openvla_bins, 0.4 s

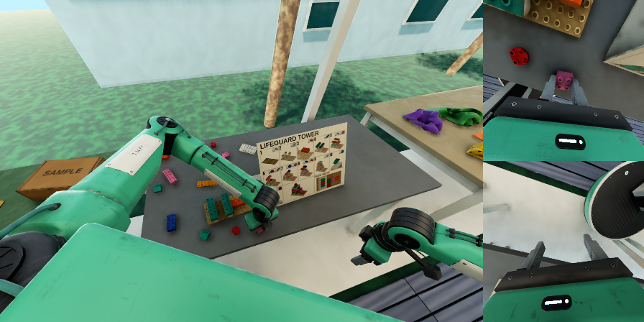R 394 294 528, 1 67 74, -74 51 -44, 80. L 70 260 637, 0 67 74, 89 -34 30, 31. Base. Head 15 48. Camera 669, 0 -67 -74

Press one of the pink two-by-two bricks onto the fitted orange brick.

128 128 128 128 128 128 185 128 123 123 128 128 128 0 128 128 128 128 128
